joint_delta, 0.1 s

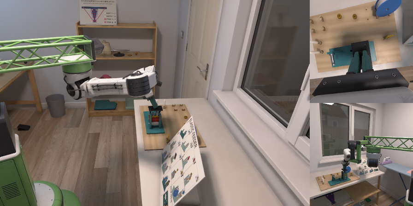R joints 64 105 -93 122 -104 77 86, 764 -67 989, 38 -17 -91, -41 -91 0, 11. Torso joints 378. Base. Camera 109 -1098 1659, 47 74 -47, 85 -52 3

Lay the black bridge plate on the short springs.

R500490491500490494502496 B500500500
